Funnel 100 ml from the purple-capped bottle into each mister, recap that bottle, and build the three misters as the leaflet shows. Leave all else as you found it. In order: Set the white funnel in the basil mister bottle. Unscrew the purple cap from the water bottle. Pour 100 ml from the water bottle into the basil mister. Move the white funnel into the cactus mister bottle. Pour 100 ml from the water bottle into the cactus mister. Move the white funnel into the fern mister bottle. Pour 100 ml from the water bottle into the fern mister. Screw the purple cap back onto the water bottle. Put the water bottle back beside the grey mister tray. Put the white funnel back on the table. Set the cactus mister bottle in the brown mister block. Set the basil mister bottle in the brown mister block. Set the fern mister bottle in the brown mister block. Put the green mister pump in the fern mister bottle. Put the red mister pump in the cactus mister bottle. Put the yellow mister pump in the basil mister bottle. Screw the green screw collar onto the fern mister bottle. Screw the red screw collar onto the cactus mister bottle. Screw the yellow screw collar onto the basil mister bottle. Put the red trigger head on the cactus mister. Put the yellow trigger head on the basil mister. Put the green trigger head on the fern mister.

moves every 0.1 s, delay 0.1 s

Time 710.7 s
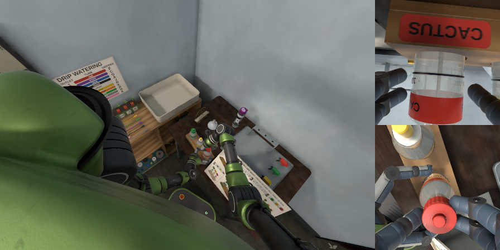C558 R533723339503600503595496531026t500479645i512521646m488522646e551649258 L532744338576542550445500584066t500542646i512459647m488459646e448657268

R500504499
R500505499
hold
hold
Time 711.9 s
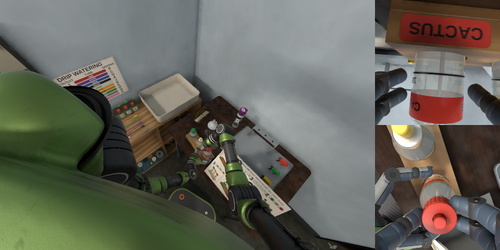C558 R533724339502600503595497531026t500479645i512521646m488522646e551648259 L532744338576542550445500584066t500542646i512459647m488459646e448657268

R501497497
R500500497
R500502497
R500503498
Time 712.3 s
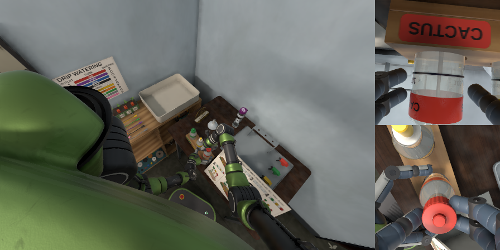C558 R533723339503600503595496531026t500479645i512521646m488522646e551649258 L532744338576542550445500584066t500542646i512459647m488459646e448657268

R500504499
hold
hold
hold
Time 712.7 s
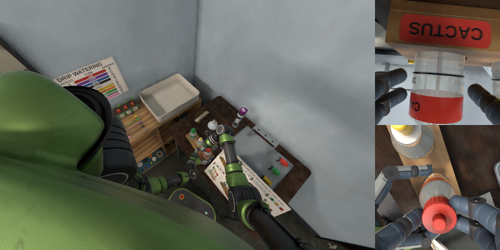C558 R533725339503600504595496531026t500479645i512521646m488522646e551649258 L532744338576542550445500584066t500542646i512459647m488459646e448657268

hold
hold
hold
hold
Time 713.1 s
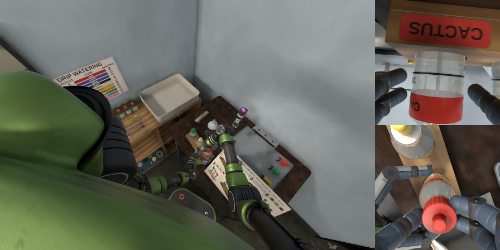C558 R533725339503600504595496531026t500479645i512521646m488522646e551649258 L532744338576542550445500584066t500542646i512459647m488459646e448657268

R500502499 Lt500495500i500505500m500505500
R500504499500502500500
R500505499500515500500 Lt500495500i500505500m500505500
R500504500500532500500 Lt500495500i500505500m500505500
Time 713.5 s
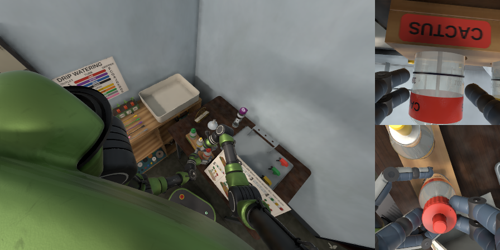C558 R533726339503600503596496528026t500479645i512521646m488522646e551649258 L532744338576542550445500584058t500538646i512463647m488463647e448657268

R501503500500550500500 Lt500495500i500505500m500505500
R501501500500562500500 Lt500495500i500505500m500505500
R501501499501570501500 Lt500500499i500501500m500499500
R501501499501573501500 Lt500489498i500508499m500508499
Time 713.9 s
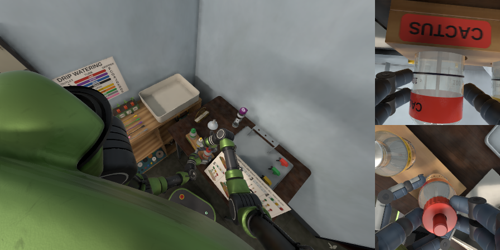C558 R534726339505600500595496470026t500479645i512521646m488522646e551652249 L532744338576542550445500584053t500535646i512466647m488465647e448657268

R500501499501571501500 Lt500479494i500516496m500516496
R500501499501566500500 Lt500471490i500523494m500524494
R500501500502554500500
R500501500502540500500t500519493i500484495m500483494 Lt500472491i500524494m500524494
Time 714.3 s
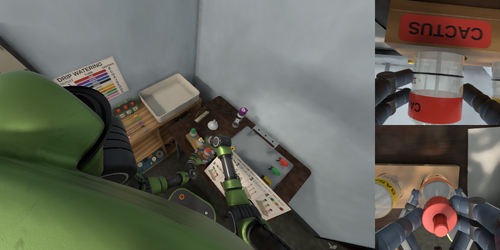C558 R534726339503600497551496414026t500479645i512521646m488522646e550655241 L533744338576542550445500584049t500532645i512467647m488466646e448657268

R500501499502524500500t500506498i500494498m500494498
Rt500499500i500501500m500501500
Rt500498500i500502500m500502500 L500499499
R500500499500500499500t500497500i500503500m500502500
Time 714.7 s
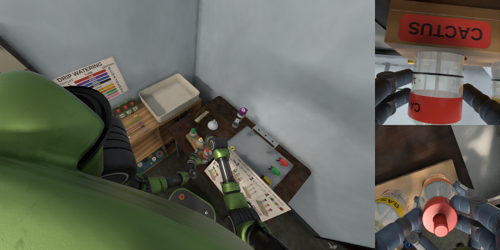C558 R534726340502600498533498406030t500477645i512523646m488524646e550655239 L532744338576542550445500584049t500532645i512467647m488466646e448657268

R499500499500493499500t500496500i500503500m500503500
R499500499500483499500i500503500
R499499499500467500500t500497500
R500499498500452500500t500498500
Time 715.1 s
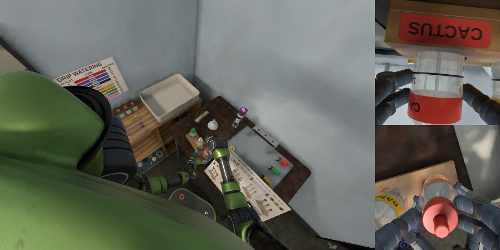C558 R534727339504600498546497411037t500473645i512526646m488527646e550655240 L532744338576542550445500584049t500532645i512467647m488466646e448657268

R500499499500438500500t500498500i500501500
R499499500500430501500
R498499500500425501500
R498498500500424501500i500501500
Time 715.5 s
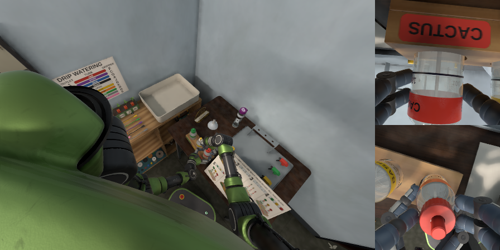C558 R534727339505600500592495462039t500471645i512527646m488527646e551653247 L532744338576542550445500584049t500532645i512467647m488466646e448657268

R498498499500423501500
R499498498500423501500
R499498497499423501500
R500498497498423501500
